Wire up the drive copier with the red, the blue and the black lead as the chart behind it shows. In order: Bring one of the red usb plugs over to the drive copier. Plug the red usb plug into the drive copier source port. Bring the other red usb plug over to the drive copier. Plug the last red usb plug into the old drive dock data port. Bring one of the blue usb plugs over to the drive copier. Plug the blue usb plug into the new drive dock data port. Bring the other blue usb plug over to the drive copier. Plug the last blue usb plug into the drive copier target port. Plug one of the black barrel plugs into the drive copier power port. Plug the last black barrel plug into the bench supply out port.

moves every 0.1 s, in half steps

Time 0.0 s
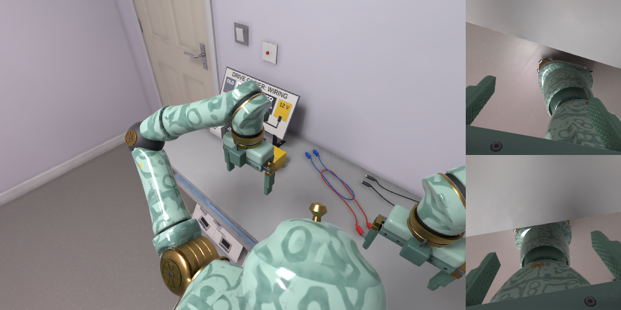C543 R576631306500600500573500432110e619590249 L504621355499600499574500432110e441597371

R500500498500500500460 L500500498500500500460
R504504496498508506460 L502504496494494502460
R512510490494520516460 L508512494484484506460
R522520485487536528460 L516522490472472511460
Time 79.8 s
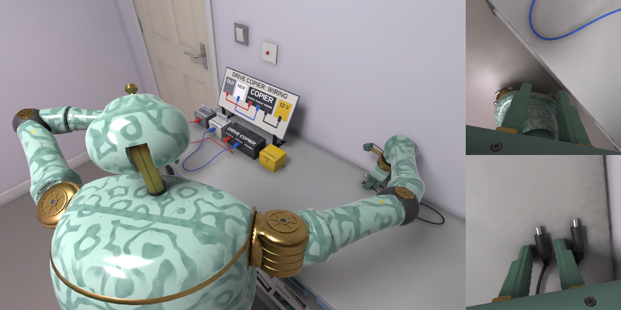C543 R621695406487599512568500573012e591629339 L435664417523596513596479481030e352599396

hold
hold
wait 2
R496474498500502500500
R486446500500506500500
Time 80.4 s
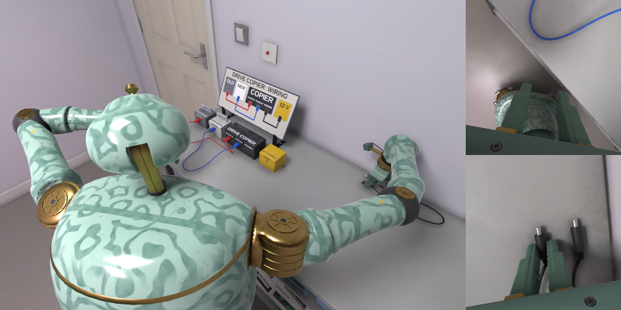C543 R621693406488599512569500572011e591628338 L435664418523596513596479481030e352599396

R458424503498516500500
R426418506496528502500
R404426509494536502500
R390440511494538502500e504470484
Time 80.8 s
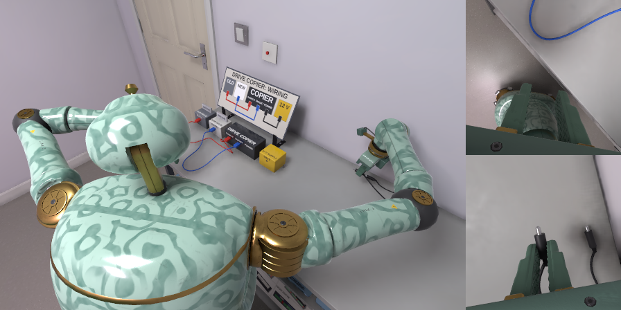C543 R607677408491599512581500558011e594621331 L435664417523596513596479481030e352599396

R380464512496538502500
R376486512496536502500
R372496512496536502500
R372498514496536502500
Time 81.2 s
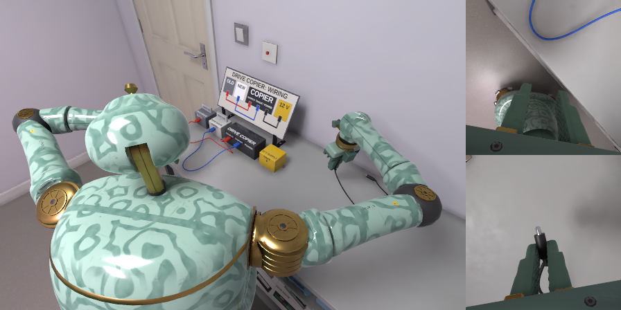C543 R581672411496599512594500533011e593618333 L435664417523596513596480481030e352599396

R370498514498534502500
R372496514498534500500
R372498512498536500500e472482567
R372498514498536500500
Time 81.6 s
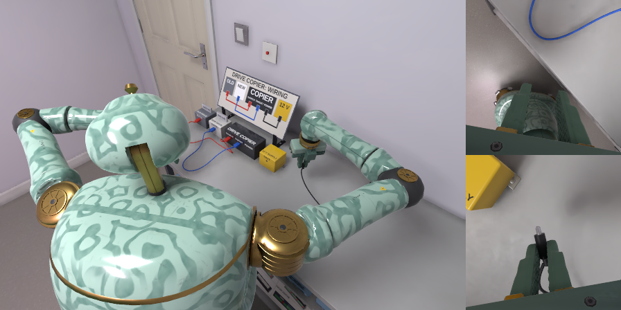C543 R553672414500599512600499507011e589616345 L435664417523596513596480481030e352599396

R372498514498536500500
R373500516500538500500
R377500526502540500500
R383502540502540500500
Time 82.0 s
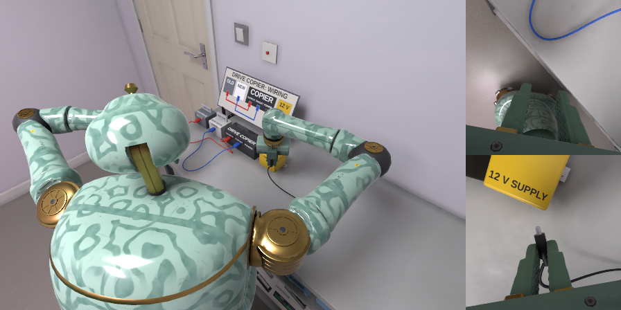C543 R526672419505599511598498479011e576611364 L435664417523596513596480481030e352599396

R388506557502538500500
R394510569502538500500
R400510573504538500500
R408514573506538500500
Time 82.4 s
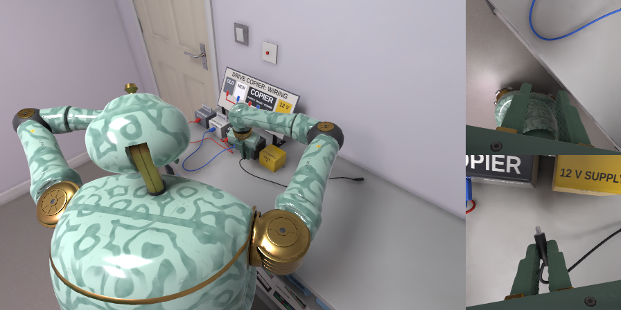C543 R503674433510599510587497452011e553609381 L435664418523596513596480481030e352599396

R444532568506538500500
R486548560506536500500
R513546542506528500500
R519534527504518500500
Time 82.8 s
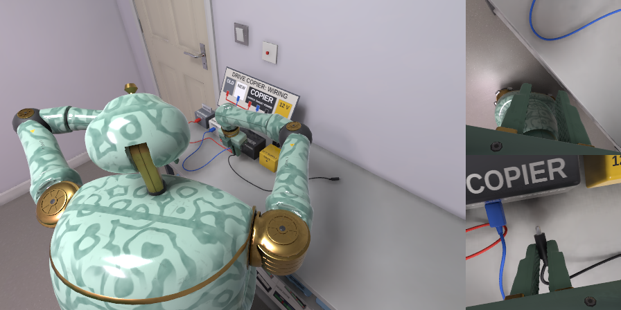C543 R497683445513599510572498431011e538615387 L435664418523596513596480481030e352599396

R514518512
R508506504502502500500
R504500500
hold
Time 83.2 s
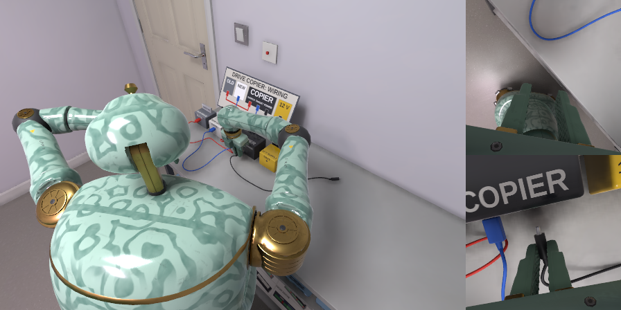C543 R498685447514598511570499428011e538616387 L435664417523596513596479481030e352599396

hold
hold
R506496498
R512494498
R516494498
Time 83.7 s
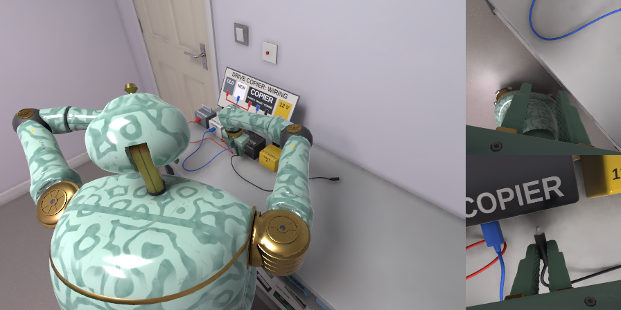C543 R500685447514598511570499428011e539616387 L435664417523596513596479481030e352599396

R516494498
R514494500500502500500
R510496504
R508502504
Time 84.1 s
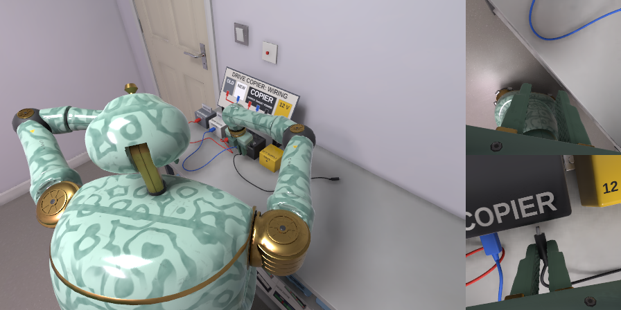C543 R503684448514598511569499428011e541616387 L435664417523596513596479481030e352599396

R506504502
R506504502
R506504504
R508502506
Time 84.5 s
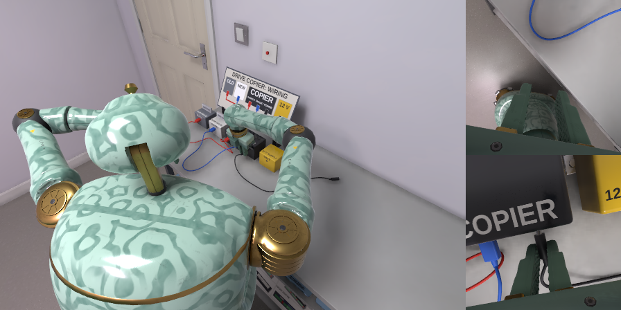C543 R504685448513598511569499428011e541617387 L435664417523596513596479481030e352599396

R510498508
R512498510
R514496512
R514496512
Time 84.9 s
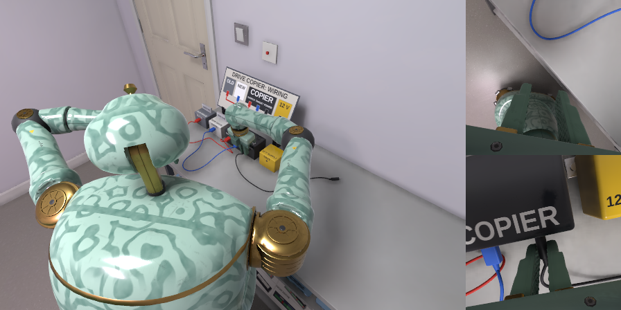C543 R505685449512599510569498428011e541617387 L435664417523596513596479481030e352599396

R514498512
hold
hold
hold
R504496502
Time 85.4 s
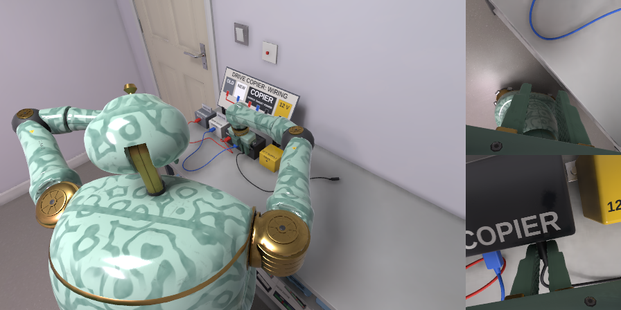C543 R506685450513599510569498428011e540618387 L435664417523596513596479481030e352599396

R500496498
hold
R500496498
hold
